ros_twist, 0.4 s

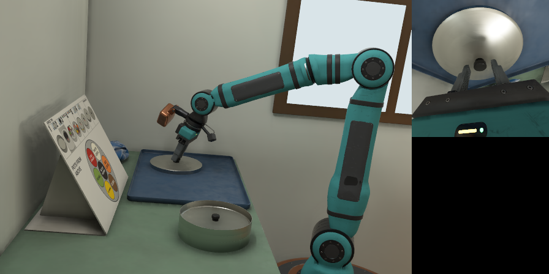R 619 -149 44, 36 -9 -93, 26 97 0, 48. Camera 515 1439 511, 1 -97 -24, -99 -3 10

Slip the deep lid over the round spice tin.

twist: {linear: {x: 0.001, y: 0.001, z: -0.003}, angular: {x: 0.00, y: 0.00, z: 0.00}}
gripper: {position: 0.048}
